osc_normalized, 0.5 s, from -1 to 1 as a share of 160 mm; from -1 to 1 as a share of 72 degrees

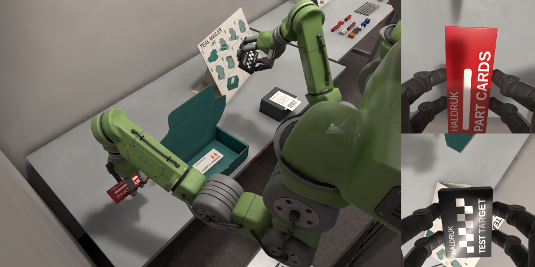R 500 -239 340, 64 0 -76, 65 52 55, 53, tips 18 -36 147, 18 33 147, -18 34 146, -18 -35 146. L 530 299 153, 6 0 -100, -100 0 -6, 45, tips 19 31 146, 18 -30 146, -18 -30 146, -18 31 147. Base. Camera 22 495 893, 48 -48 -73, -73 -69 -2

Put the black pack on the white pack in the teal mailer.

[-0.005, -0.001, 0.000, 0.000, 0.000, 0.000, 0.40, 0.000, 0.000, 0.000, 0.000, 0.000, 0.000, 0.000, 0.000, 0.000, 0.000, 0.000, 0.000, -0.003, -0.001, 0.001, 0.000, 0.000, 0.000, 0.53, 0.000, 0.000, 0.000, 0.000, 0.000, 0.000, 0.000, 0.000, 0.000, 0.000, 0.000, 0.000, -0.703, -0.008, 0.007]
